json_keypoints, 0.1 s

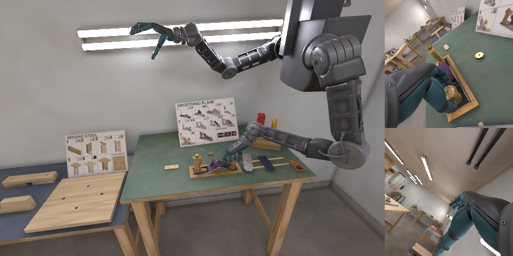R 720 127 651, 75 35 -57, 52 24 82, 96, tips 15 -12 123, 21 106 124, 4 106 125, -13 107 122. L 325 127 52, -1 -1 -100, -98 -22 1, 46, tips 15 -17 125, 24 -77 125, 6 -77 126, -10 -40 66. Base. Camera 436 902 680, 11 -87 -47, -99 -10 -5
{"right": {"points": [630.5, 85.1, 719.4, 690.0, 112.6, 603.3, 750.0, 140.5, 698.6], "thumb": [15.0, -12.1, 123.1], "index": [21.1, 105.7, 124.2], "middle": [4.0, 106.4, 125.3], "ring": [-12.5, 106.7, 121.6]}, "left": {"points": [326.5, 128.0, 171.7, 293.3, 119.9, 52.1, 357.3, 134.2, 51.4], "thumb": [14.7, -16.5, 124.5], "index": [24.2, -77.2, 125.1], "middle": [6.3, -77.2, 125.6], "ring": [-10.4, -39.9, 65.5]}, "base": [0.0, 0.0, 0.000]}

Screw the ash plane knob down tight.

{"right": {"points": [630.5, 85.2, 719.4, 690.0, 112.7, 603.3, 750.0, 140.5, 698.6], "thumb": [14.9, -12.0, 123.1], "index": [21.1, 105.6, 124.2], "middle": [3.9, 106.3, 125.3], "ring": [-12.6, 106.7, 121.6]}, "left": {"points": [326.3, 127.3, 171.8, 297.4, 120.6, 52.1, 353.0, 132.8, 51.6], "thumb": [14.7, -21.5, 124.5], "index": [24.2, -68.2, 125.1], "middle": [6.3, -71.2, 125.6], "ring": [-10.4, -39.9, 65.6]}, "base": [0.1, 0.0, 0.000]}
